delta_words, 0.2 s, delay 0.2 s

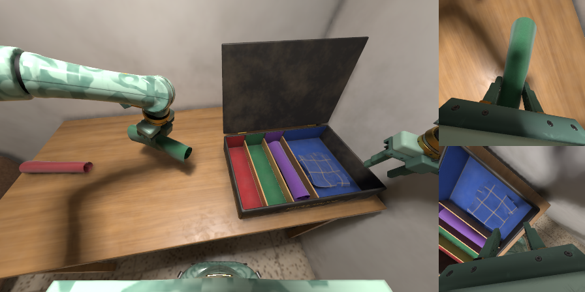R 461 361 219, 0 99 17, 86 8 -50, 49. L -218 379 350, -33 93 15, 43 0 90, 41. Base. Head 0 50. Camera 529, 0 77 64, 100 0 0

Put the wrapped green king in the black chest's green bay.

R right 0 L right 0 close 3 B498500484 E499500
